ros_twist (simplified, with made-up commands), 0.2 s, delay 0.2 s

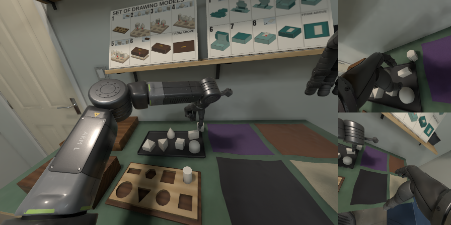R 434 -53 350, 0 0 -100, 100 0 0, 96, tips 15 -12 123, 21 106 124, 4 106 125, -13 107 122, -28 104 102. L 634 241 126, 3 3 -100, -66 -75 -4, 56, tips 15 -12 125, 24 -82 125, 7 -82 126, -10 -40 66, -21 -39 60. Base. Head 34 17. Camera 162 54 430, 72 54 -43, 56 -82 -10

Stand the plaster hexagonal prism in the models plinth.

right_twist: {linear: {x: 0.001, y: -0.002, z: 0.000}, angular: {x: 0.00, y: 0.00, z: 0.00}}
right_gripper: {position: 0.096}
right_thumb: {thumb_x: 0.000, thumb_y: 0.000, thumb_z: 0.000}
right_index: {index_x: 0.000, index_y: 0.000, index_z: 0.000}
right_middle: {middle_x: 0.000, middle_y: 0.000, middle_z: 0.000}
right_ring: {ring_x: 0.000, ring_y: 0.000, ring_z: 0.000}
right_little: {little_x: 0.000, little_y: 0.000, little_z: 0.000}
left_twist: {linear: {x: 0.148, y: 0.010, z: -0.032}, angular: {x: -0.07, y: 0.03, z: 0.11}}
left_gripper: {position: 0.056}
left_thumb: {thumb_x: 0.000, thumb_y: 0.000, thumb_z: 0.000}
left_index: {index_x: 0.000, index_y: 0.000, index_z: 0.000}
left_middle: {middle_x: 0.000, middle_y: 0.000, middle_z: 0.000}
left_ring: {ring_x: 0.000, ring_y: 0.000, ring_z: 0.000}
left_little: {little_x: 0.000, little_y: 0.000, little_z: 0.000}
cmd_vel: {linear: {x: 0.000, y: 0.000}, angular: {z: 0.00}}
head: {pan: 0.00, tilt: 0.00}
